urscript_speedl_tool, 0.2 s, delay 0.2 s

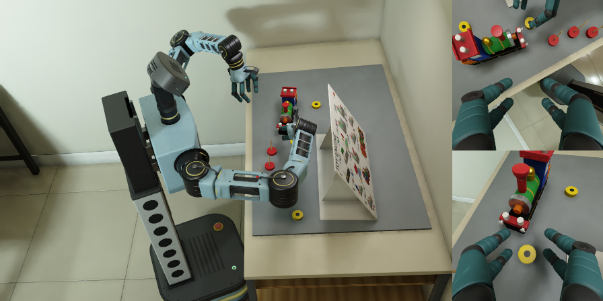R 101 1364 1365, -11 71 70, 99 0 16, 52, tips 19 -34 131, 19 34 131, -19 34 131, -19 -34 131. L -69 1245 1473, 22 97 -14, -53 0 -85, 46, tips 19 31 131, 19 -31 131, -19 -32 131, -19 32 131. Base. Camera 2213, -9 72 68, 99 13 0

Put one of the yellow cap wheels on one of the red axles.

speedl(in_tool([-0.016, -0.002, 0.022, 0.00, 0.00, 0.00]), a=5) # right
rq_move(137) # right
set_thumb([0.000, 0.000, 0.000]) # right
set_index([0.000, 0.000, 0.000]) # right
set_middle([0.000, 0.000, 0.000]) # right
set_ring([0.000, 0.000, 0.000]) # right
speedl(in_tool([0.000, 0.000, 0.000, 0.00, 0.00, 0.00]), a=5) # left
rq_move(148) # left
set_thumb([0.000, 0.000, 0.000]) # left
set_index([0.000, 0.000, 0.000]) # left
set_middle([0.000, 0.000, 0.000]) # left
set_ring([0.000, 0.000, 0.000]) # left
set_base([0.000, 0.000, 0.00])
